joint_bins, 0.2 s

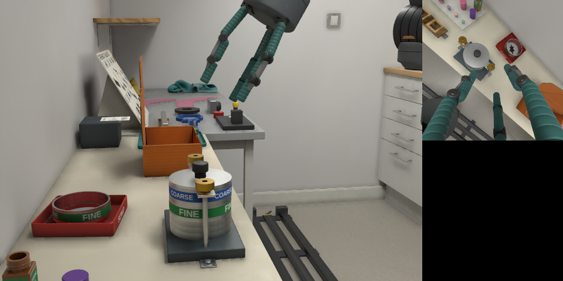R joints 74 -91 12 117 -12 22 109, 538 -26 233, 52 12 -85, 86 -7 51, 70. Torso joints 750. Camera 663 745 325, -12 -97 -23, -99 12 -1

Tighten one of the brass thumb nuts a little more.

done
